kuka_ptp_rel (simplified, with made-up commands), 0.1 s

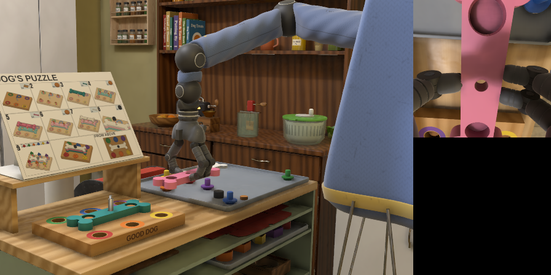R joints 103 28 -113 110 -71 5 -7, 700 -85 975, 0 -1 -100, -100 4 0, 40, tips 0 -33 159, 15 30 160, -15 30 160. Torso joints 767. Base. Camera -244 1116 1338, 58 -80 -15, -81 -59 1

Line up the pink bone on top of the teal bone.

PTP_REL {A1 -0.03, A2 -2.24, A3 0.70, A4 -1.25, A5 -0.27, A6 0.65, A7 1.12}
GRIP(25.3)
